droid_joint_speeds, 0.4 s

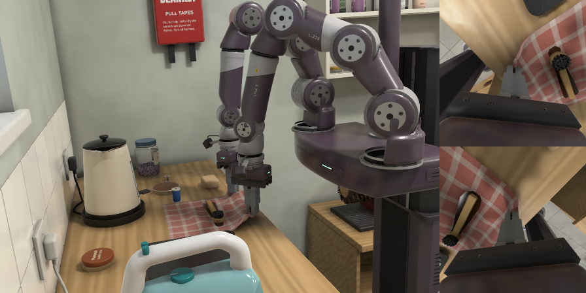R joints 3 15 37 120 2 8 -143, 317 -203 39, 0 1 -100, -68 -74 0, 2. L joints -40 29 23 112 0 15 -95, 315 -26 37, 1 -1 -100, 71 -70 1, 3. Torso joints 780. Base. Camera 624 969 478, -22 -94 -25, -97 24 -7

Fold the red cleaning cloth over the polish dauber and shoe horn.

[-0.01, 0.07, -0.28, -0.28, -0.06, 0.48, 0.83, 0.98, 0.22, 0.00, -0.18, -0.20, -0.03, 0.36, 0.58, 0.94, 0.000, 0.000, 0.000, 0.000]
